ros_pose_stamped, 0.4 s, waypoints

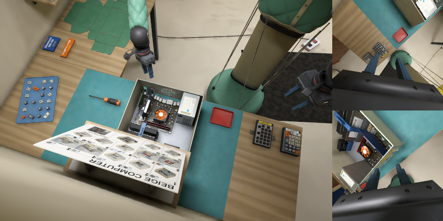R 715 -414 189, 23 33 -92, -21 -90 -37, 46. L 587 193 430, 13 -12 -98, -59 -81 2, 47. Base. Camera 1111 16 1138, -28 -23 -93, -61 80 -1
right_pose: {position: {x: 0.7151, y: -0.4145, z: 0.1892}, orientation: {x: -0.971, y: 0.124, z: -0.095, w: 0.180}}
right_gripper: {position: 0.0458}
left_pose: {position: {x: 0.5872, y: 0.1930, z: 0.4300}, orientation: {x: 0.948, y: -0.306, z: 0.083, w: 0.038}}
left_gripper: {position: 0.0466}
base: {forward: 0.0000, left: 0.0000, turn_left: 0.000}

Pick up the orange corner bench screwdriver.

right_pose: {position: {x: 0.8026, y: -0.4813, z: 0.1856}, orientation: {x: -0.918, y: 0.374, z: 0.013, w: 0.129}}
left_pose: {position: {x: 0.5775, y: 0.1876, z: 0.4318}, orientation: {x: 0.972, y: -0.216, z: 0.084, w: 0.047}}
base: {forward: -0.0001, left: 0.0001, turn_left: -0.001}
